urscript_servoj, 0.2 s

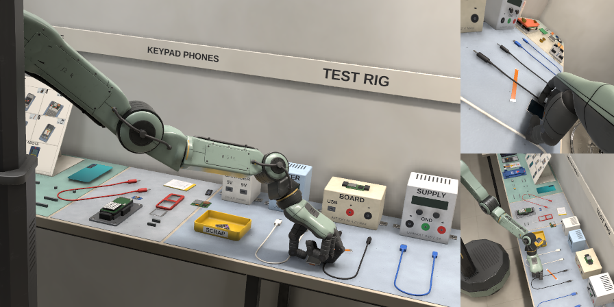R joints 74 43 35 -29 -50 51, 229 -727 -2, -1 -1 -100, -36 -93 1, 20, tips 22 28 129, 23 84 130, 8 52 89, -13 49 80. Torso joints 694. Camera -1271 -415 746, 95 -5 -30, -3 -100 7
servoj([1.2842, 0.7439, 0.6171, -0.5102, -0.8803, 0.8871])
rq_move(210)
set_thumb([0.022, 0.028, 0.129])
set_index([0.023, 0.084, 0.130])
set_middle([0.008, 0.052, 0.089])
set_ring([-0.013, 0.049, 0.080])
set_torso([0.694])

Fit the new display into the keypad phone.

servoj([1.2758, 0.7678, 0.5720, -0.5231, -0.8649, 0.9101])
rq_move(209)
set_thumb([0.022, 0.029, 0.129])
